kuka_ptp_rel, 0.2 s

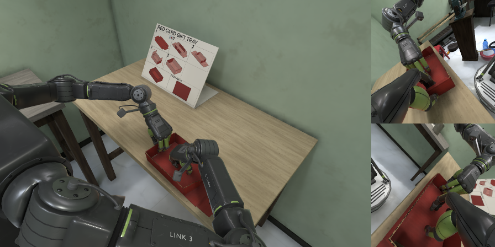R joints 50 54 -70 108 -97 52 135, 416 -149 836, 14 -2 -99, 7 100 -1, 41, tips 15 19 124, 22 70 123, 6 81 125, -10 41 65, -21 40 58. L joints 60 23 -74 86 91 -63 -44, 426 -20 847, -7 -2 -100, 12 99 -3, 0, tips 15 -41 122, 23 -56 124, 6 -56 124, -10 -43 57, -22 -42 52. Torso joints 430. Base. Camera 36 -468 1538, 56 45 -69, 62 -78 0

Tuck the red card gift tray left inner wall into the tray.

R: PTP_REL {A1 0.02, A2 -0.04, A3 0.01, A4 -0.06, A5 0.03, A6 0.02, A7 -0.03}
R: GRIP(52.4)
L: PTP_REL {A1 -0.60, A2 -0.29, A3 -0.12, A4 -0.81, A5 -0.20, A6 0.39, A7 -0.78}
L: GRIP(0.0)
L: SET_thumb({thumb_x -1.8, thumb_y 3.3, thumb_z 2.1})
L: SET_index({index_x 0.0, index_y -0.8, index_z 1.0})
L: SET_middle({middle_x -0.6, middle_y -0.8, middle_z -0.1})
